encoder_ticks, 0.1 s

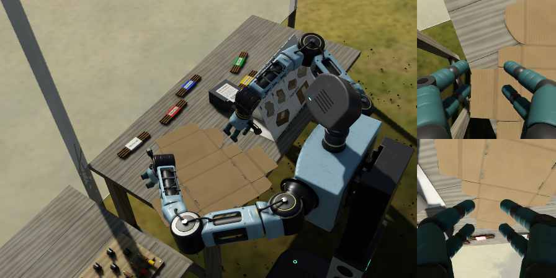R joints 109 32 -103 116 88 -84 5, 439 -83 258, 25 -8 -96, 21 98 -3, 31, tips 19 -22 131, 19 25 131, -19 25 131, -19 -25 132. L joints 80 47 -90 88 72 -54 114, 621 195 162, 45 -19 -87, -38 -92 1, 43, tips 19 29 131, 19 -30 131, -19 -30 131, -19 30 131. Torso joints 729. Base. Camera -176 868 1495, 41 -52 -75, -82 -57 -6
3292,2415,879,3370,3052,1096,2106,31,19,-22,131,19,25,131,-19,25,131,-19,-25,132,2955,2582,1022,3052,2865,1430,3343,43,19,29,131,19,-30,131,-19,-30,131,-19,30,131,729,0,0,2048

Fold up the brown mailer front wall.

3274,2484,826,3427,2950,1123,2144,27,19,-20,131,19,23,130,-19,23,130,-19,-23,131,2940,2549,1022,3000,2858,1456,3321,33,19,28,131,19,-28,131,-19,-28,131,-19,28,131,729,0,0,2048
